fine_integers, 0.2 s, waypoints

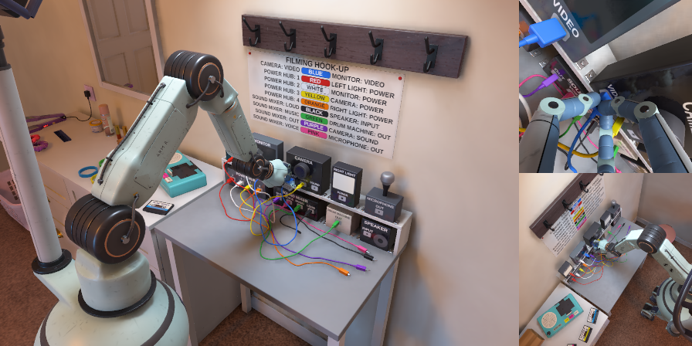R 650 17 151, 80 1 -61, 30 -87 38, 7, tips 0 -16 145, -1 -1 138, -15 10 147. Base. Camera -289 -666 863, 65 56 -51, 64 -77 -4
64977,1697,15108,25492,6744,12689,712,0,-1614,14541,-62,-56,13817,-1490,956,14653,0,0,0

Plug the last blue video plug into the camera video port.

64991,1702,15013,25466,6740,12718,1106,0,-1830,14523,238,144,13917,-1622,1016,14637,-10,0,1
